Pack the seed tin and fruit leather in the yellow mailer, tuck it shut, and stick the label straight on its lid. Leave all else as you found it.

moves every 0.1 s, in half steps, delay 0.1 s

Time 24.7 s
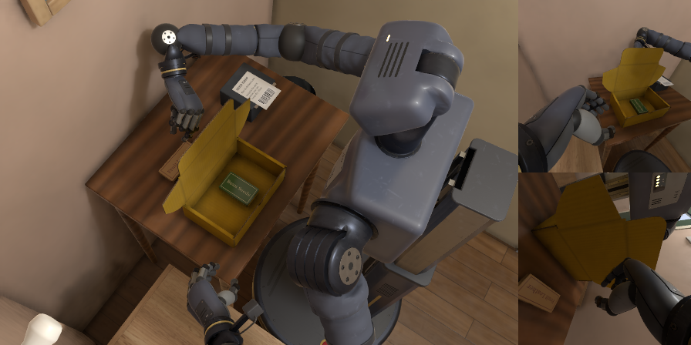C566 R460775394467575443579488439010t515529624i515563625m506544574r490540566l479539560e529752447 L489765305531574560584509446033t515477624i521429625m504429625r488428622l473426609e561773250

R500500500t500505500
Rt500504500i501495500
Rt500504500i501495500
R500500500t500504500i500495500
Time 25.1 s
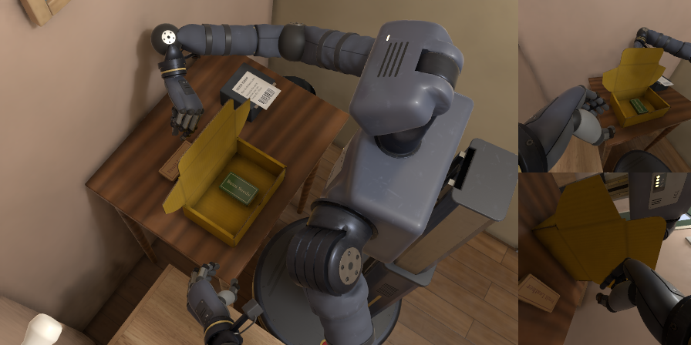C566 R460775394467575443579488439001t515535624i516557626m506544574r490540566l479539560e529752447 L489765305531574560584509446033t515477624i521429625m504429625r488428622l473426609e561773250

Rt500504500i500495500
R502502501t500493500i499508500
R501506503t500484500i499519499
R499512504502500501500t500476500i499527499
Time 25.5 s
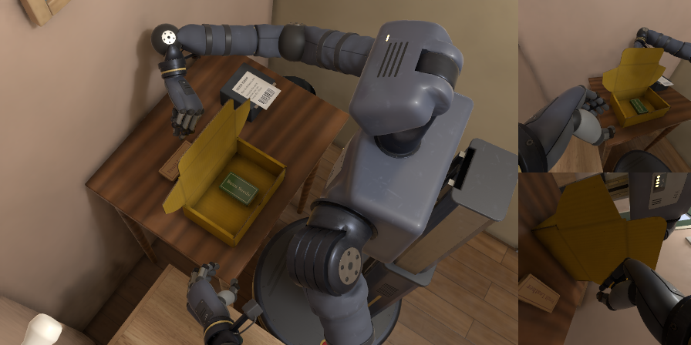C566 R460775394467575443579488439000t515535624i516556626m506544574r490540566l479539560e529752447 L489765305531574560584509446033t515477624i521429625m504429625r488428622l473426609e561773250

R499516504t500473500i499529500
R499518504501498503500
R500520506503498503500i500510500
R500522506503498503500
